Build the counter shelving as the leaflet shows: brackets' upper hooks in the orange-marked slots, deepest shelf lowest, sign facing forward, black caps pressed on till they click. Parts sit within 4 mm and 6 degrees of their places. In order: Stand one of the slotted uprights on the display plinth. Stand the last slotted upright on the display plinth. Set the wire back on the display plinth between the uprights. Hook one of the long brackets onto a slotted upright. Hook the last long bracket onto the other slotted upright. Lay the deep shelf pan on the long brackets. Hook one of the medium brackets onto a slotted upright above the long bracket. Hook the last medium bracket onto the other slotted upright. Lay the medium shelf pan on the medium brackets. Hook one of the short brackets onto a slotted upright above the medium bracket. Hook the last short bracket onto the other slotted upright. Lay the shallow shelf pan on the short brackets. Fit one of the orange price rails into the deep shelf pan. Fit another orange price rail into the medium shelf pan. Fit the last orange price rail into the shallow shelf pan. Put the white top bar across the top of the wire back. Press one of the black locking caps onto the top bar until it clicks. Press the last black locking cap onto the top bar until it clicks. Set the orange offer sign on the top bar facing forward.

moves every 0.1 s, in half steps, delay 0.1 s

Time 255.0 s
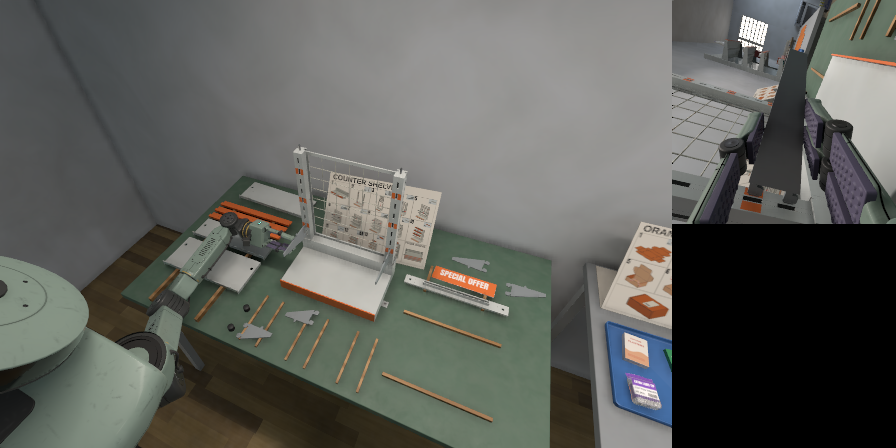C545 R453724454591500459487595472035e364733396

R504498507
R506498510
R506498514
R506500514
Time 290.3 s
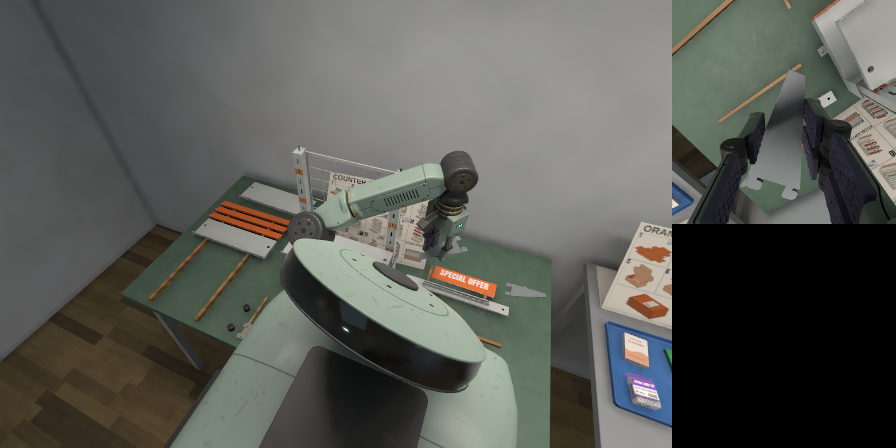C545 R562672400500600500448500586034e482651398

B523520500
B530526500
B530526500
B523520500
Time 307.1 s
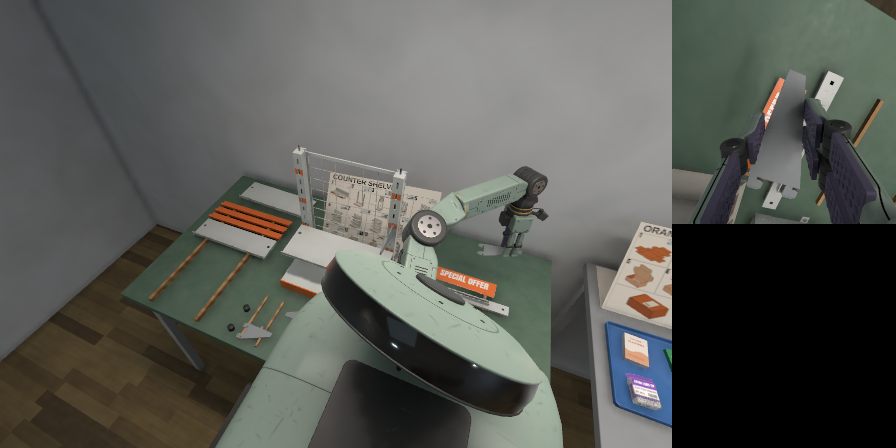C545 R631708435504599487498487401034e548656402

R457408425499502502500e438464493
R470418408503502503500e451480497
R479426398505502504500e462482494
R485432390507502504500e477482492
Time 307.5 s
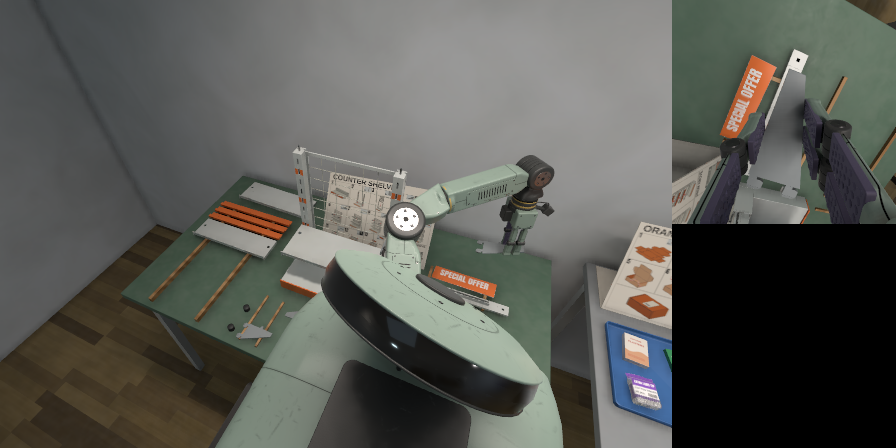C545 R624691417503599490497490401034e537650401

R492436390507502504500e490482491
R495438386507502504500e500474485
R497446393507500504500e511484491
R499454406508500502500e515488492
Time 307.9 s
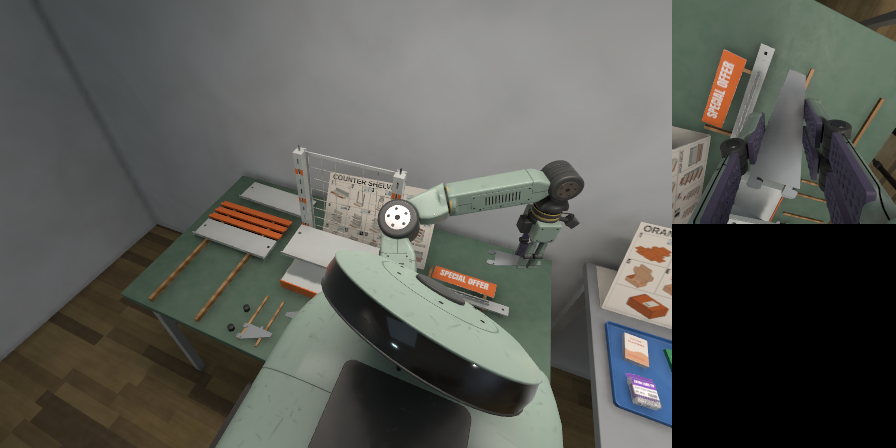C545 R622678394501600497496497400034e536645398

R501464423
R502474440503502503500
R502484463
hold
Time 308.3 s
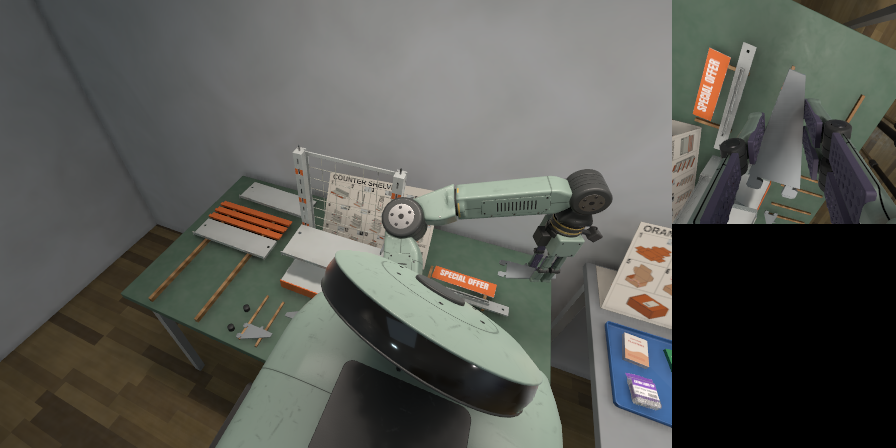C545 R622672382499600501495500400034e538641396

R501498496
R500500500
hold
B500501500
B500502500
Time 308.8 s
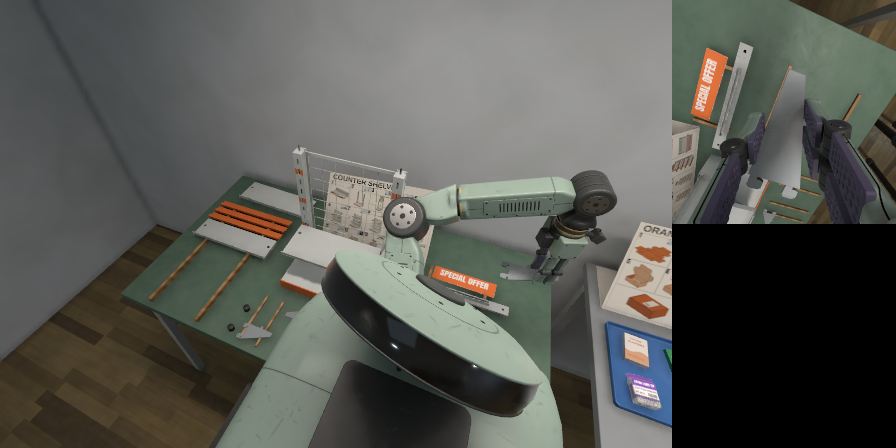C545 R622672381499600500495500400034e538641396

B499505500
B499507500
B499510500
B498512500
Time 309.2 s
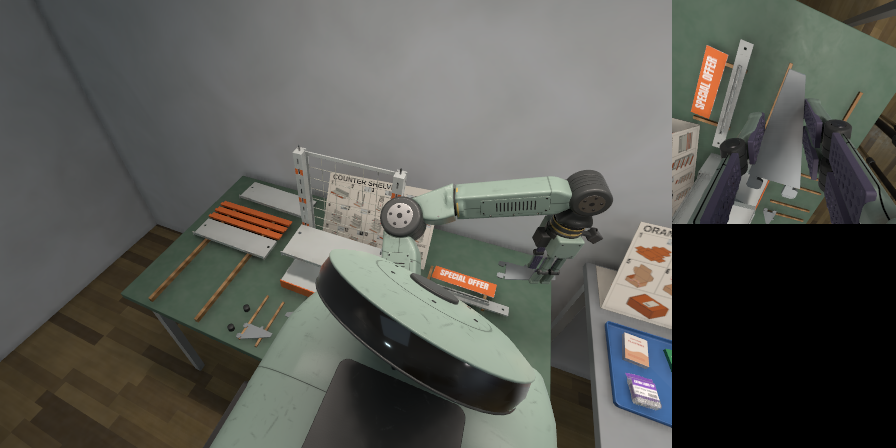C545 R619672382499600500495500400034e536641397

B498514500
B497516500
B497518500
B497521500
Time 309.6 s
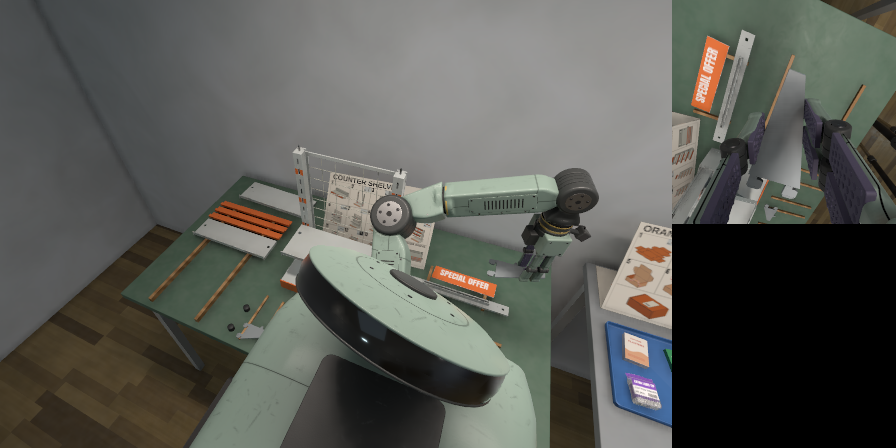C545 R613672384499600500495500400034e529641398

B497523500
B496525500
B495527499
B495529499
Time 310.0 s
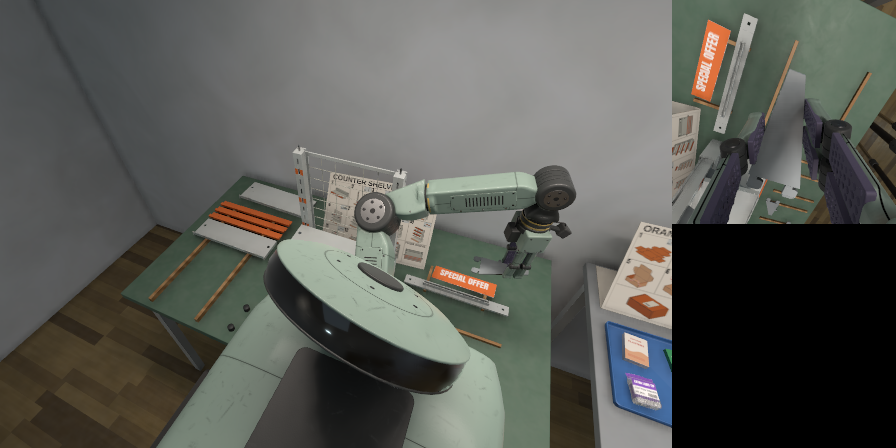C545 R603672386499600500495500400034e519641401

B495531500
B495533500
B494535500
B494536500
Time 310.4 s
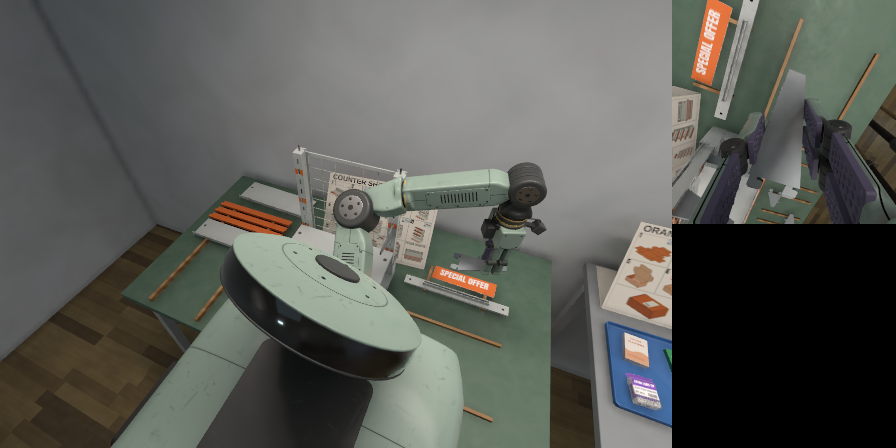C545 R590672390499600500495500400034e506641405

B494537500
B494539500
B494541500
B493542499
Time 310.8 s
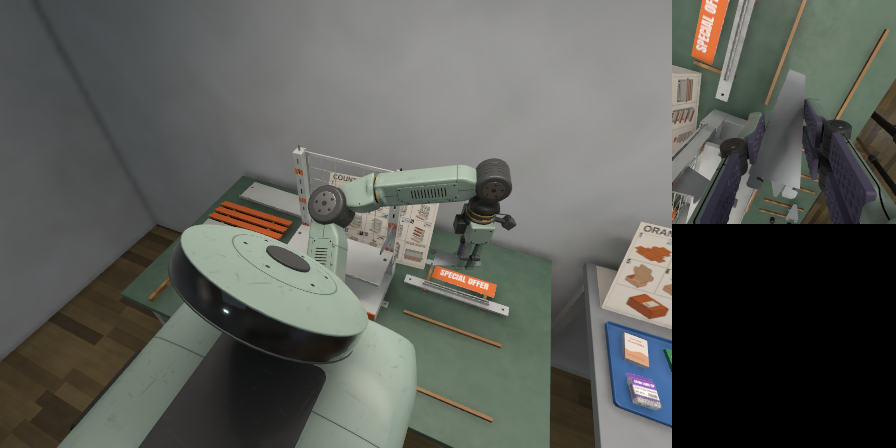C545 R574672394499600500495500400034e490641409

B493542499
B493544500
B493545500
B493545500
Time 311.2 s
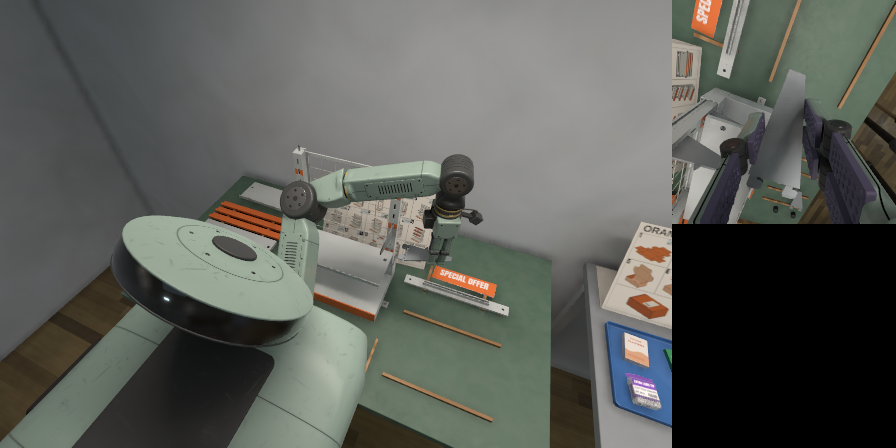C545 R556672399499600500495500400034e472641414

B493546500
B492548500
B492548499
B492548499
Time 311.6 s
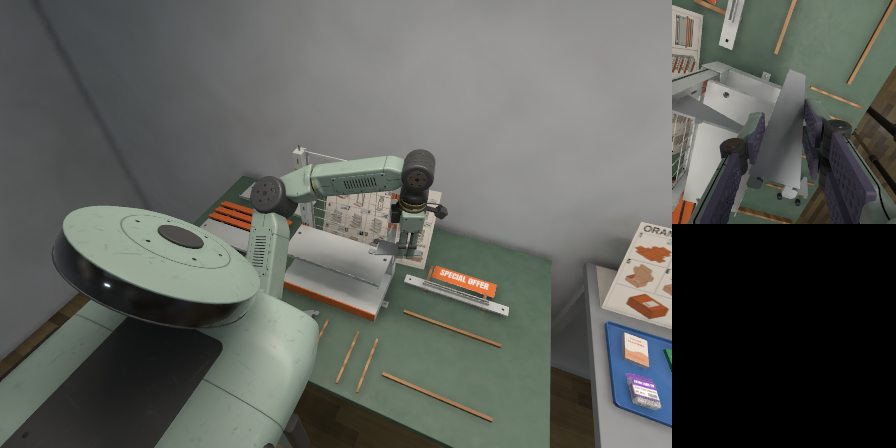C545 R536672404499600500495500400034e453641419

B493547500
B493548500
B492547500
B492547500
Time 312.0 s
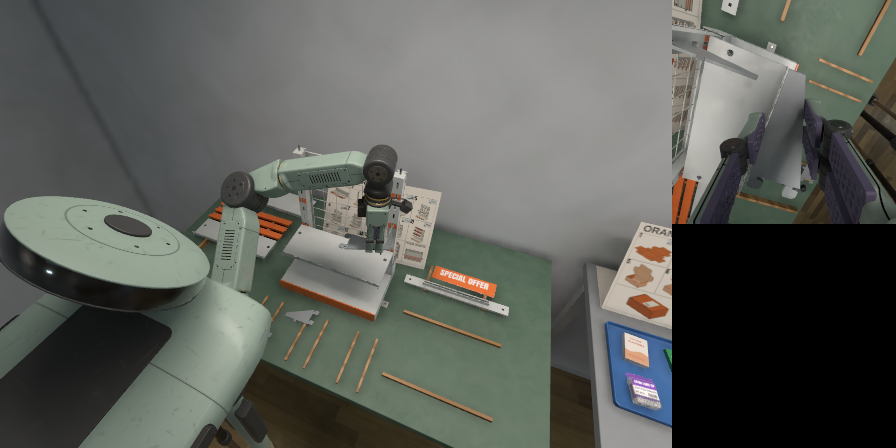C545 R517672410499600500495500400034e434641425

B492547500
B493547499
B493548499
B493546500
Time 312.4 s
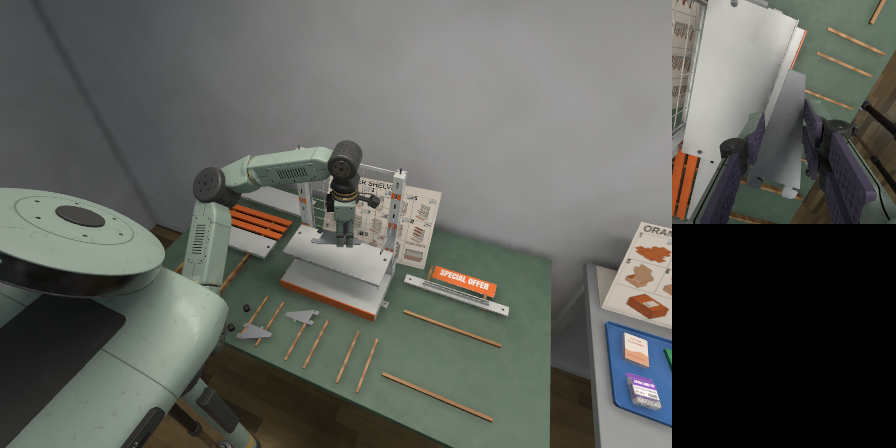C545 R498672415499600500495500400034e415641430

B492546500
B493544500
B493543500
B493543500
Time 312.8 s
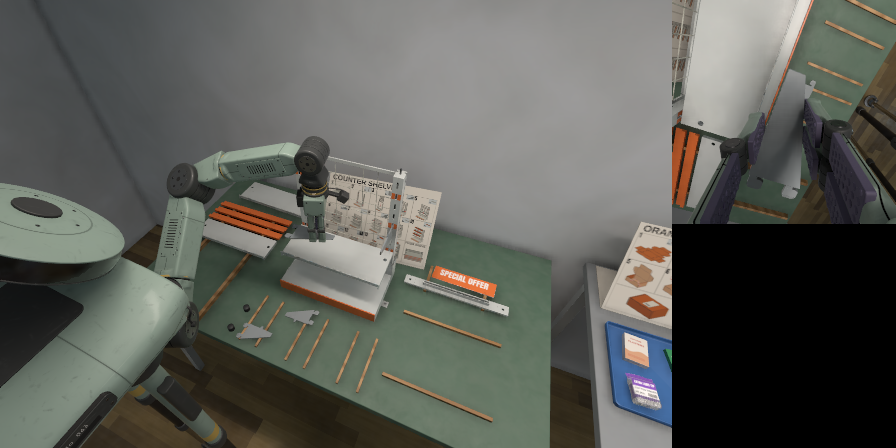C545 R480672420499600500495500400034e396641435

B493542499
B494540499
B494538500
B494538500
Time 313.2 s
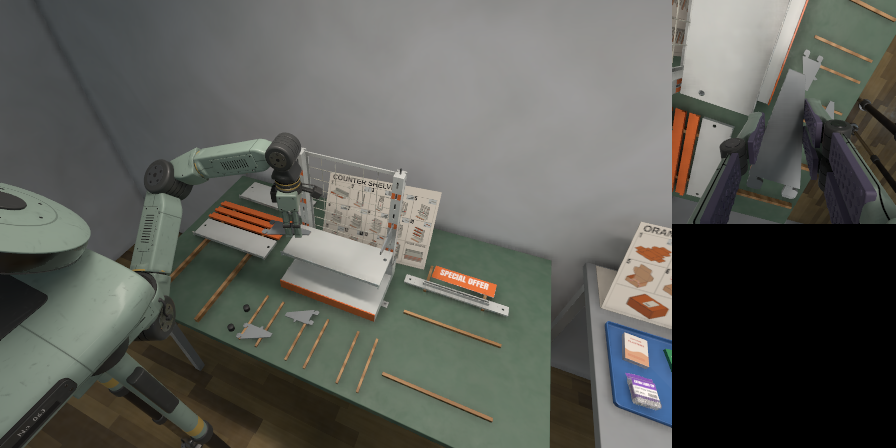C545 R463672424499600500494500400034e380641440

B494535500
B495534500
B495532500
B495531500
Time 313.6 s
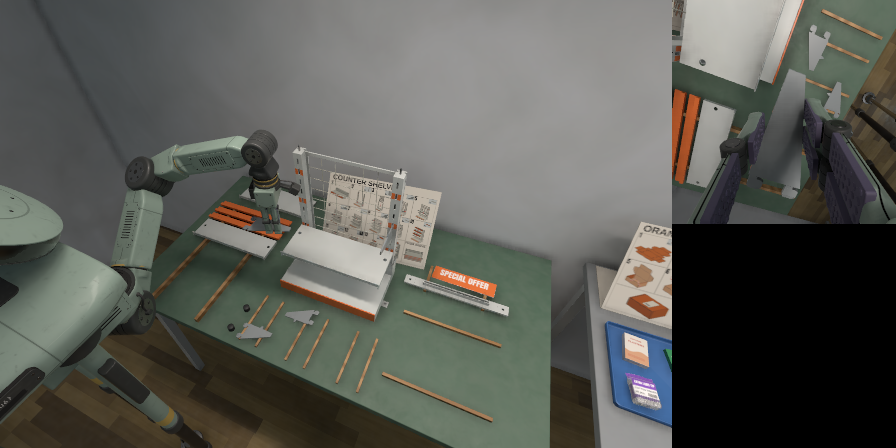C545 R449672428499600500494500400034e366641444

B495528500
B496526500
B496525499
B497522499
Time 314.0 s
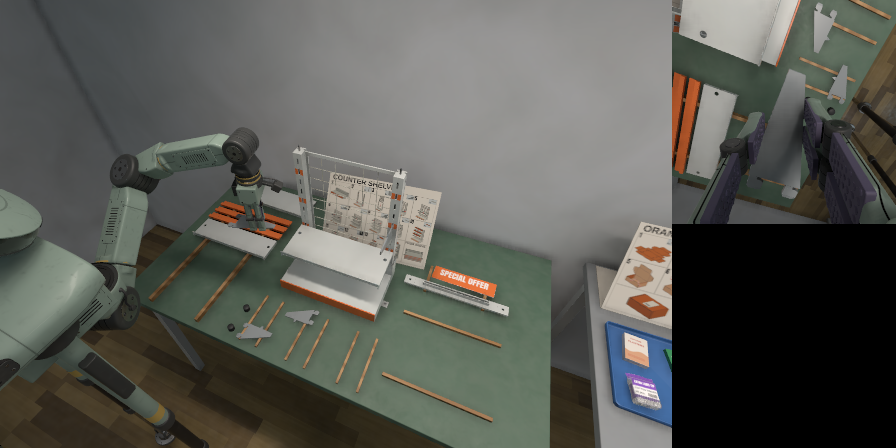C545 R438672431499600500494500400034e355641447

B497520500
B497518500
B497516500
B498513500
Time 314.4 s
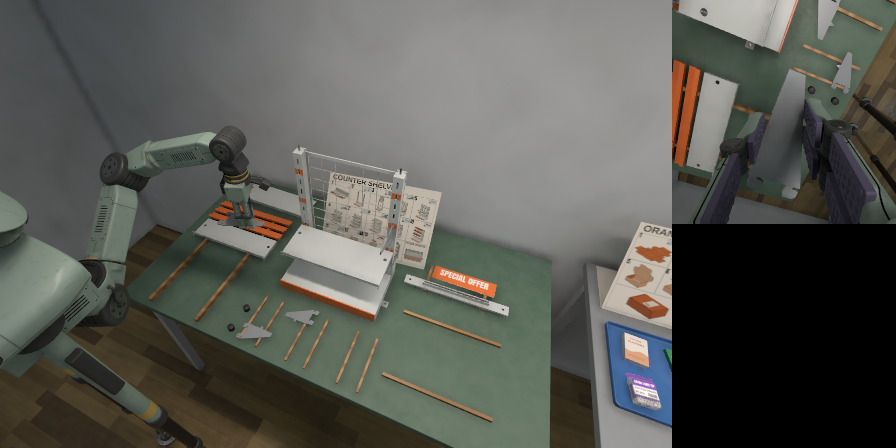C545 R431672433499600500494500400034e347641449

B498511500
B499508500
B499506500
B499504500
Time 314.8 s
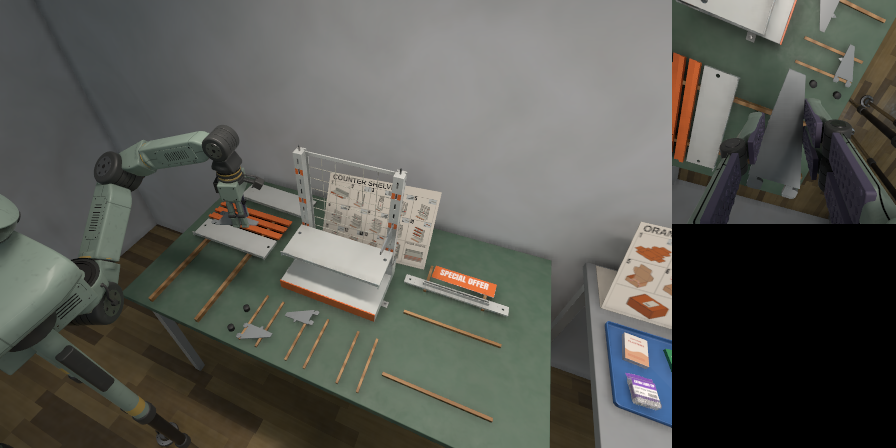C545 R427672435499600500494500400034e344641450

hold
hold
hold
hold
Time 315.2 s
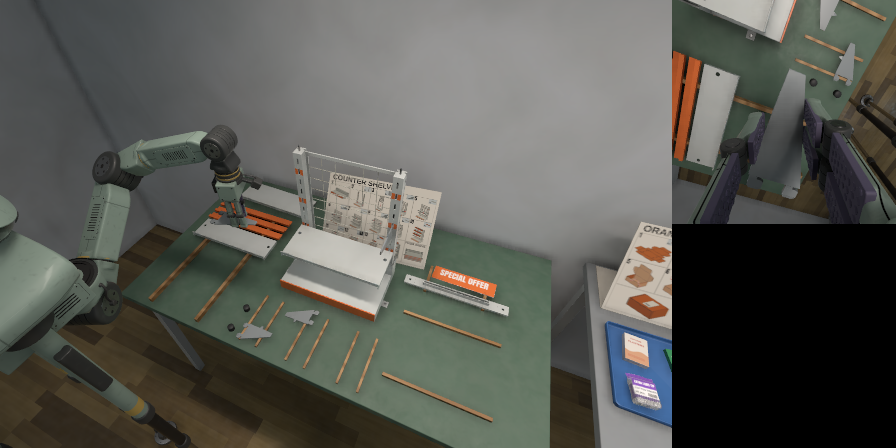C545 R427672434499600500494500400034e343641450

hold
R501500498504502493500
R502500499507502483500e479520515
R506502500512504472500e470538525
R510502501517506463500
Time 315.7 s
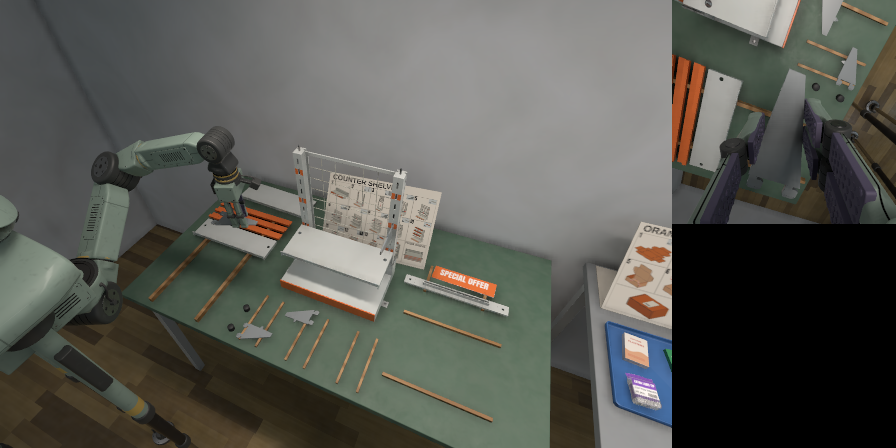C545 R427672434508600504493504400034e339645452

R516502500521508456500
R524500503525510449500
R537500508528514444500e443552519
R552498515533516443500e455558520
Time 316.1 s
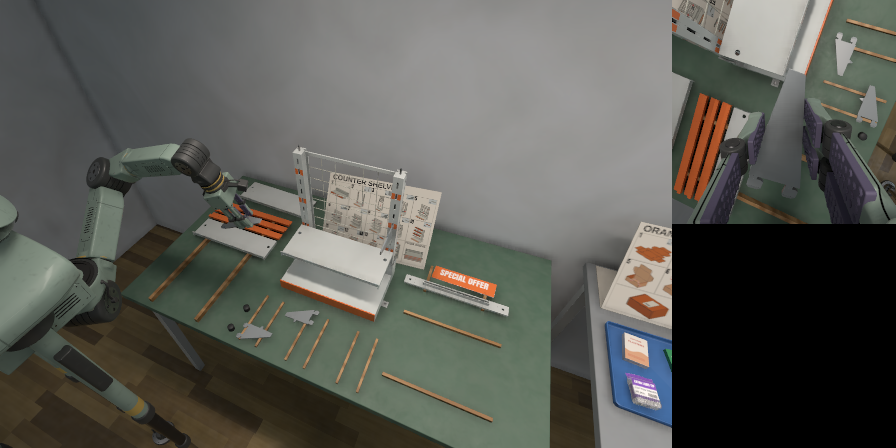C545 R431673435541590518492523403034e327653456

R567496521535518443500
R575496523538522446500
R565504518537528448500
R551514512535532450500
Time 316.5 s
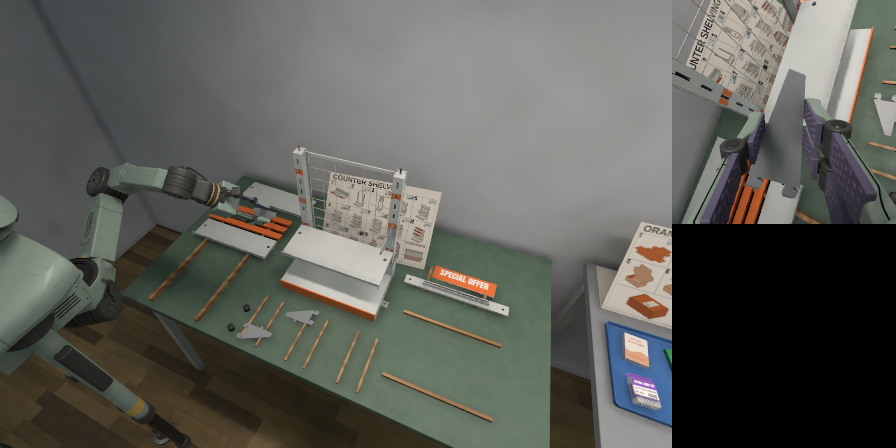C545 R445672439574560529493550414034e322666460

R532522505535538450500
R519530499534540453500
R510538501533544457500e431626487
R507544506531548463500e424576476
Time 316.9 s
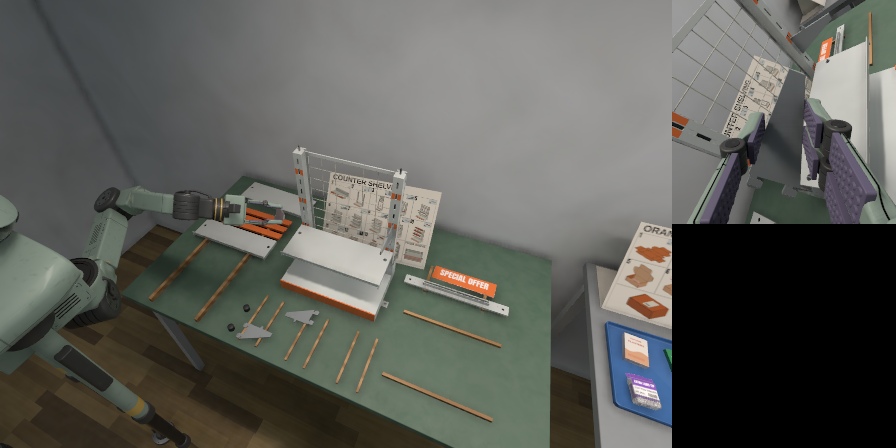C545 R452677440596524516493572431034e311693461

R501542513528546473500
R499540518525542478500
R501538527522538481500e482338484
R498540537523538486500e520332487
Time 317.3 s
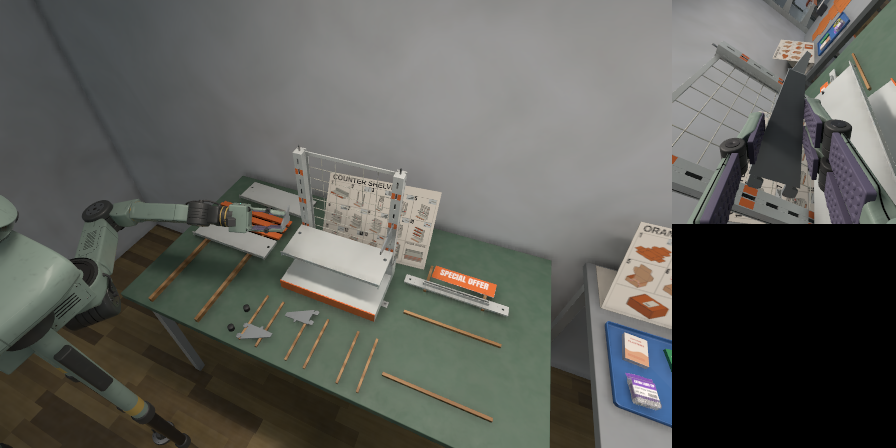C545 R452685442599504487490586449034e302681457

R497542541524540488500e551380496
R501536540519536493500
R508524544512524495500
R514510539506510500500
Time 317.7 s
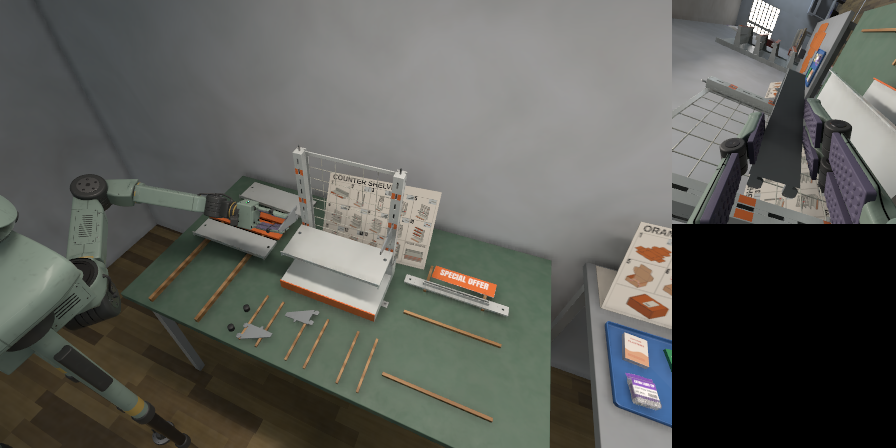C545 R452693450592500462486593465034e312664457

R514502533502502501500
R509498519
hold
hold
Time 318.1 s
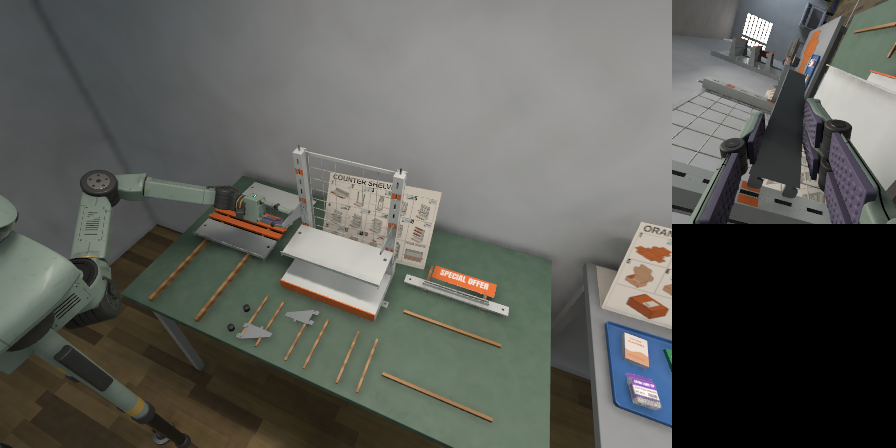C545 R454694456591501459485593467034e316663458

hold
R499498502
R501498504
R502498509
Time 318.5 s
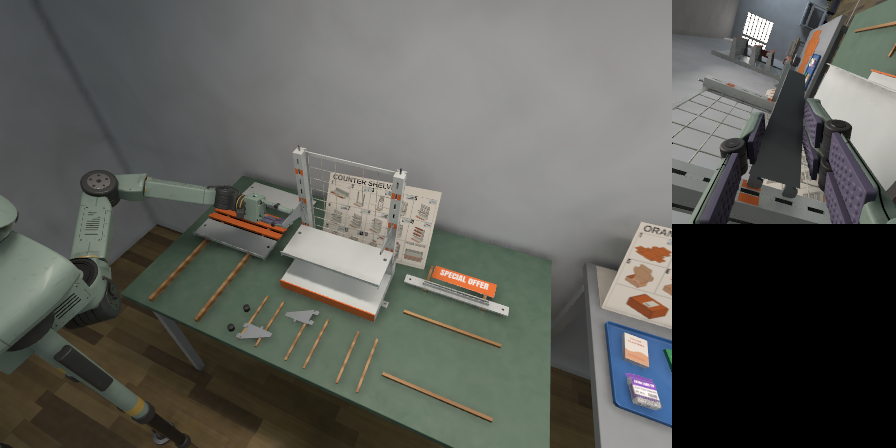C545 R454693456591501460485593467034e316663458

R504498509
R507500512
R506500514
R504500509
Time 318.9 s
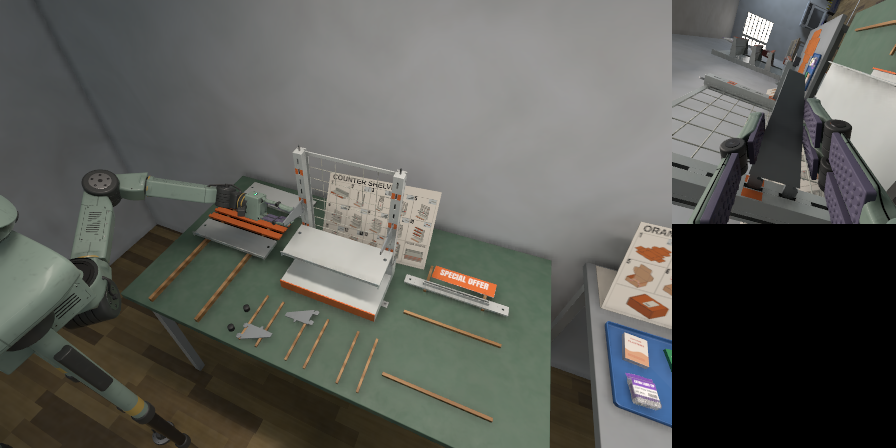C545 R455693458591501460485593467034e318663458

hold
hold
R505500512
R511500522
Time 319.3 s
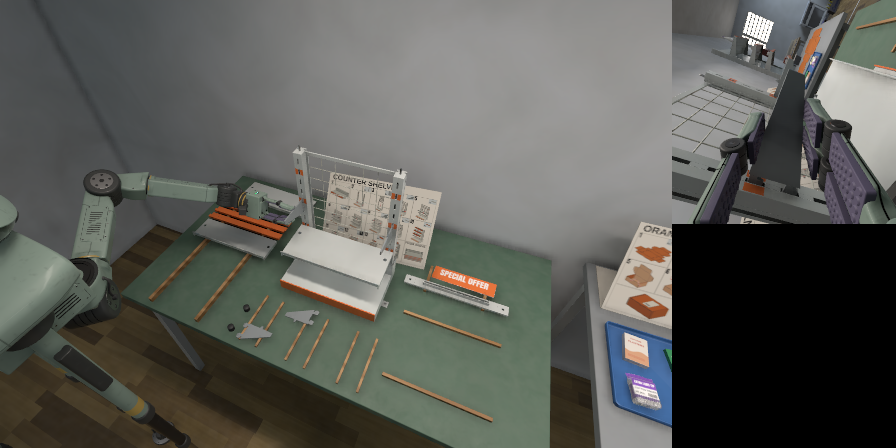C545 R456693459592501460485593467034e318663459

R507502519
R502504507
R501510502498498499500
R501514502
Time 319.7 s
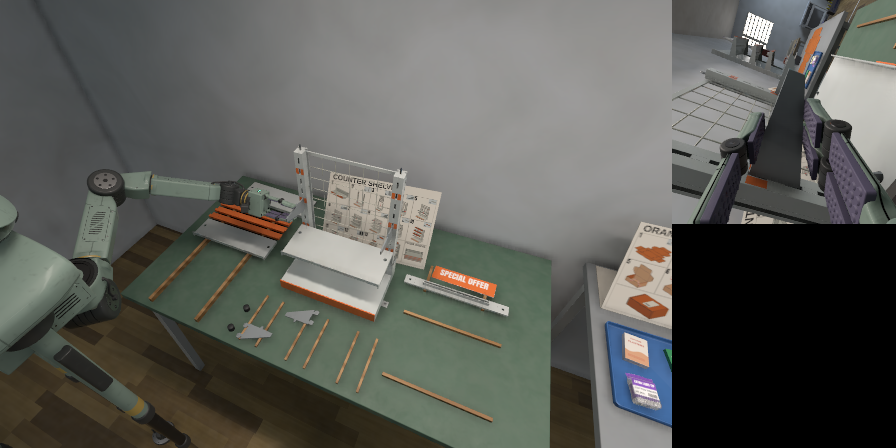C545 R457694462591500459485593467034e320664459

R500514500500498500500
R500512500
R500508500
hold
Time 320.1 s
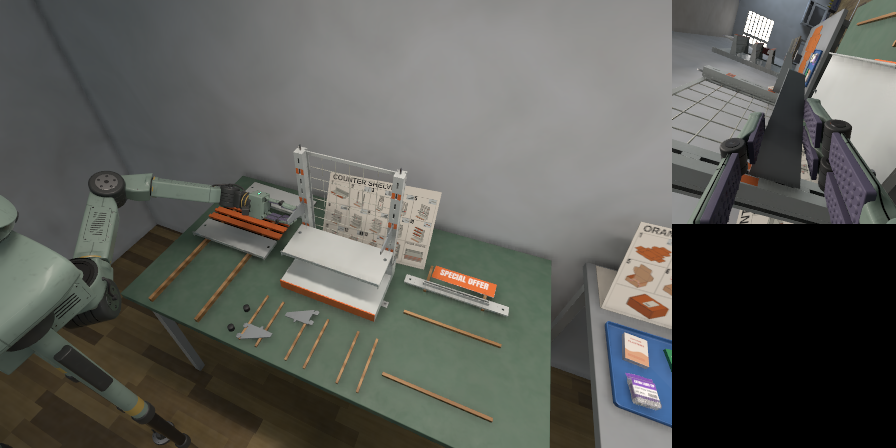C545 R457696462592500460486593467034e320666460

R499502502500500500500
hold
hold
R499500496
R498500493500500500511
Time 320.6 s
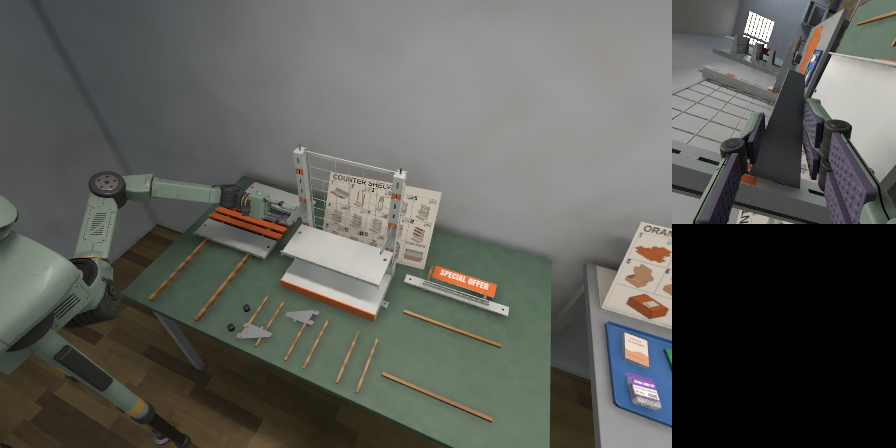C545 R457696462592500460486593467034e320666460

hold
hold
hold
R496500499
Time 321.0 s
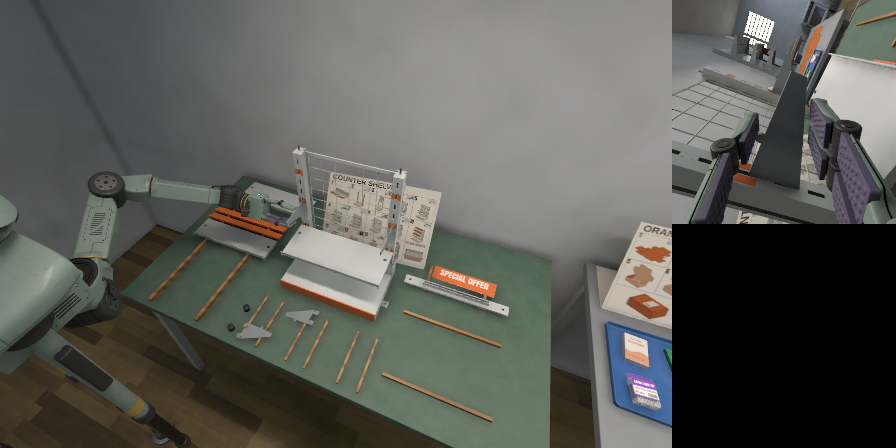C545 R456696461592500460486593467045e319666459

R478500504
R459500511
R454500516
R463500514
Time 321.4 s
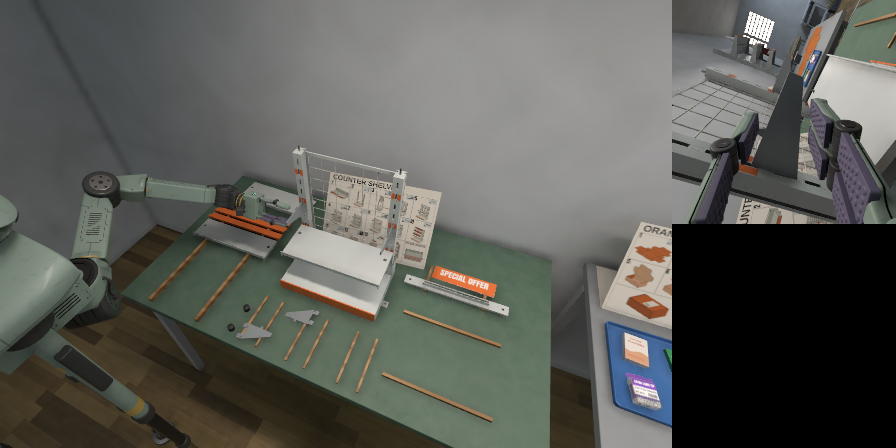C545 R450696463592500460486593467045e314665458

R479500509
R493500504
hold
hold
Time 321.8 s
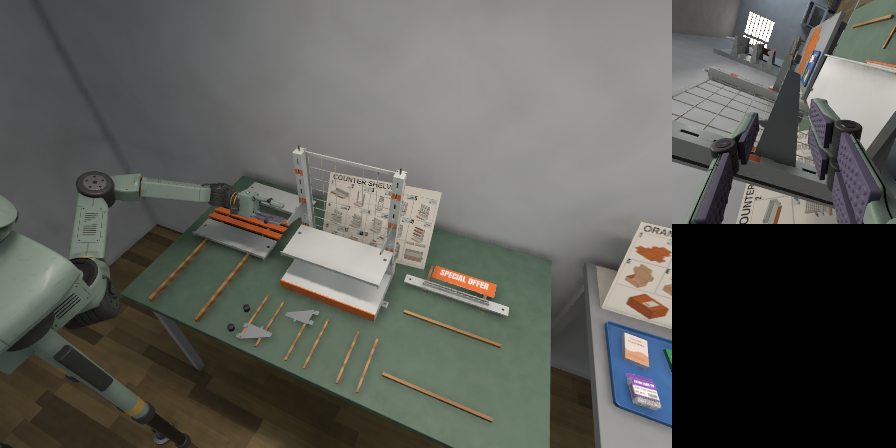C545 R447696464592500460486593467045e312664457

hold
hold
R494510515499492504471
R487520532495484509500
R480532550494474515500
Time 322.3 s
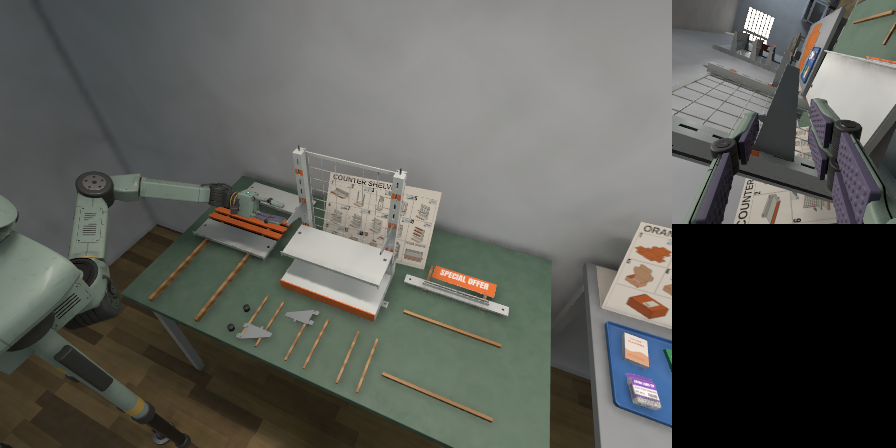C545 R446698467594502465485593465040e311664457

R476542564491464518500
R471554581490454522500
R466562590489448526500
R469566595487442530500
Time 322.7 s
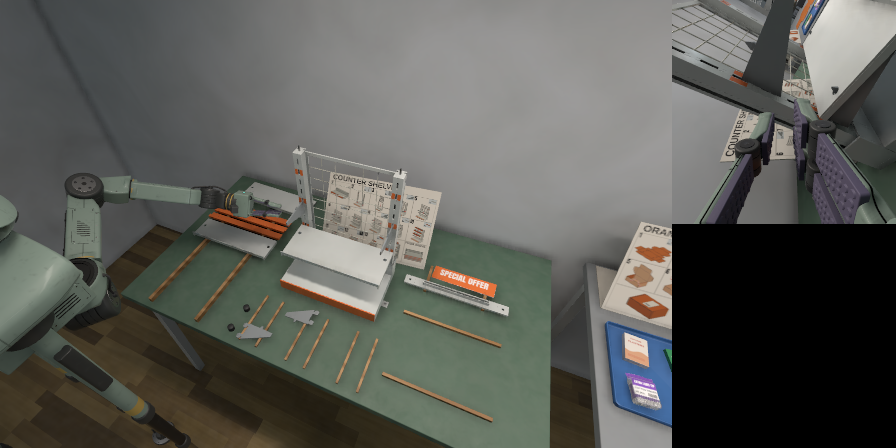C545 R440709483599516494484587454016e303664454

R475568590489440532500
R480566586497442534500
R480560586506444539500e493592517
R473554594512448545500
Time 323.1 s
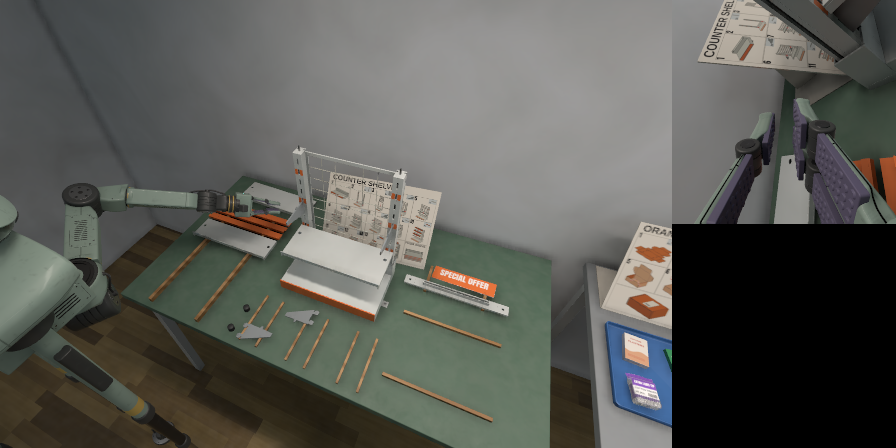C545 R435723502586539532484582445016e299677455

R469548603514456546500
R460558605505462549500
R453564601494468552500
R451562592484472550500
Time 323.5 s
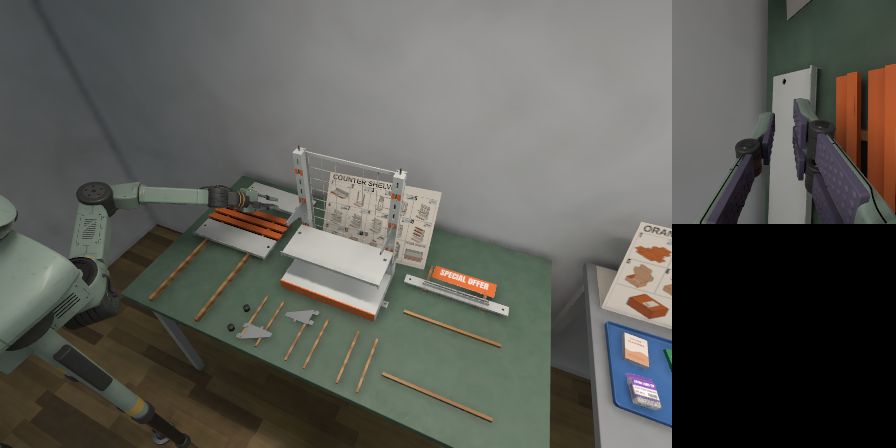C545 R427735523556563554471576441016e312670459

R454556581479476544500e586476512
R461548566480480536500e571506514
R470540548482486528500e557518512
R480528534486490521500
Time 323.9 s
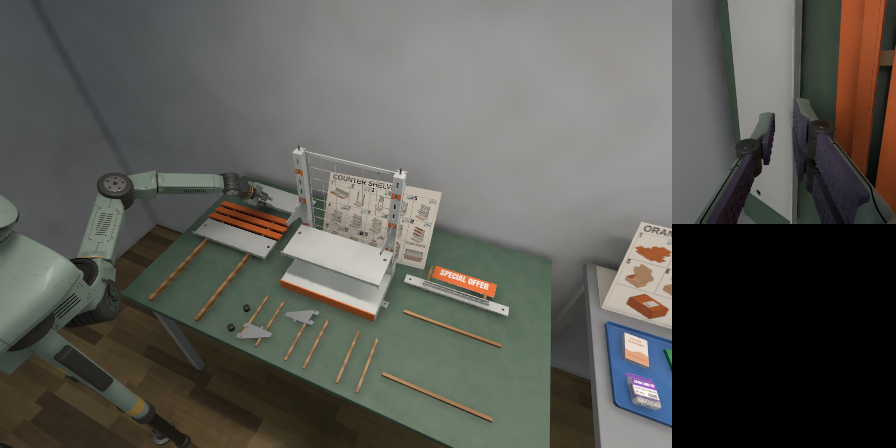C545 R419745537530582549463558427016e326669461

R485522523489494516500
R492510512
R497502503498498501500
R500500500
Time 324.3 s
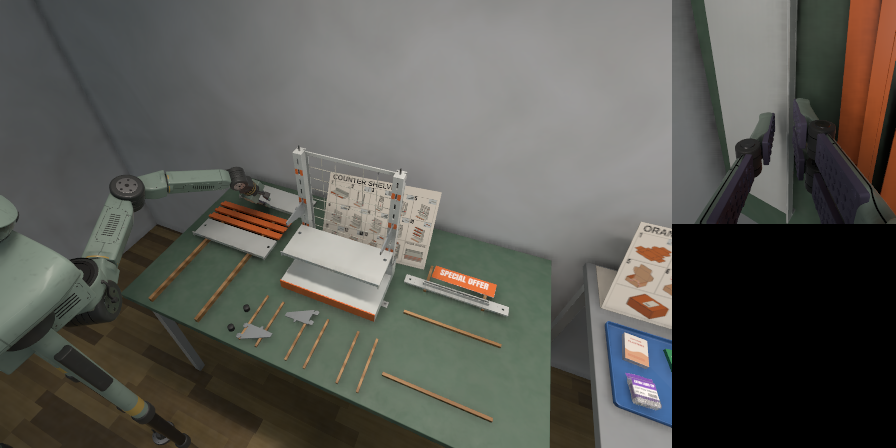C545 R417748540523586546461551423016e331672462

hold
R501504502502500501500
R503514505
R506526510502500501500
